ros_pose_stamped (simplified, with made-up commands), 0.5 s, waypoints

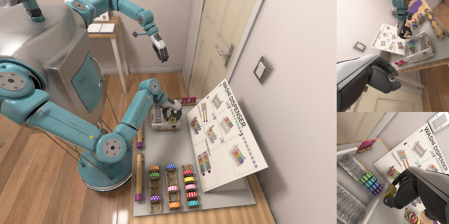R 501 -54 105, 1 -18 -98, 99 12 -1, 22, tips 15 21 124, 16 71 125, 7 45 62. L 430 293 215, 17 3 -99, -66 75 -9, 16, tips 16 -31 124, 24 -62 125, 6 -62 125. Base. Camera 470 -543 760, 1 63 -78, 100 2 4
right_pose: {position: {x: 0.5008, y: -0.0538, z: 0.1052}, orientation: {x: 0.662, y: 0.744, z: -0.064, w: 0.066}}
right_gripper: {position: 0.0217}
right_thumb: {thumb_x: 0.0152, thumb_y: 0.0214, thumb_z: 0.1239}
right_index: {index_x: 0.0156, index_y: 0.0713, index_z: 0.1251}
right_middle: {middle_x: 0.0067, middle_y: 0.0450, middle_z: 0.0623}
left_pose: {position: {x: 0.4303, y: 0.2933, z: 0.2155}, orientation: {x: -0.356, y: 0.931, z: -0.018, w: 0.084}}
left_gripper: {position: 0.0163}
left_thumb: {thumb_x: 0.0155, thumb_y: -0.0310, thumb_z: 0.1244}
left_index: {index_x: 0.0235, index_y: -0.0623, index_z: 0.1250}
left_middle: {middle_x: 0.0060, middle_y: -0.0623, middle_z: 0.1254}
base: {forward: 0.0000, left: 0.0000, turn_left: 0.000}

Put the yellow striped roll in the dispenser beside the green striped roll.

right_pose: {position: {x: 0.4982, y: 0.0512, z: 0.1002}, orientation: {x: 0.662, y: 0.744, z: -0.065, w: 0.067}}
right_gripper: {position: 0.0069}
right_thumb: {thumb_x: 0.0163, thumb_y: 0.0336, thumb_z: 0.1212}
right_index: {index_x: 0.0170, index_y: 0.0588, index_z: 0.1222}
right_middle: {middle_x: 0.0067, middle_y: 0.0450, middle_z: 0.0622}
left_pose: {position: {x: 0.4310, y: 0.2927, z: 0.2142}, orientation: {x: -0.356, y: 0.930, z: -0.022, w: 0.087}}
left_thumb: {thumb_x: 0.0154, thumb_y: -0.0313, thumb_z: 0.1244}
left_index: {index_x: 0.0240, index_y: -0.0627, index_z: 0.1248}
left_middle: {middle_x: 0.0060, middle_y: -0.0622, middle_z: 0.1254}
base: {forward: -0.0002, left: -0.0003, turn_left: 0.000}
